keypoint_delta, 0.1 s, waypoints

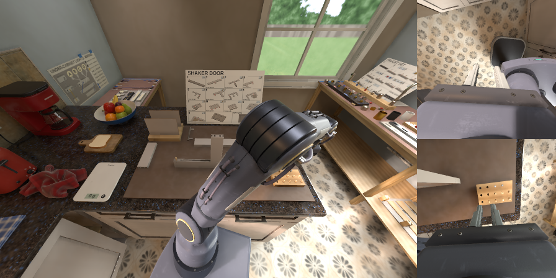R 358 491 366, 9 99 14, 100 -8 -5, 18. L -314 469 -332, 0 100 0, 28 0 96, 36. Base. Head -73 45. Camera 1595, 0 70 71, 100 0 0

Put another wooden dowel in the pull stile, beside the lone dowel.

R515549500490500479490504481 L499499501501501500501500500 B500500500
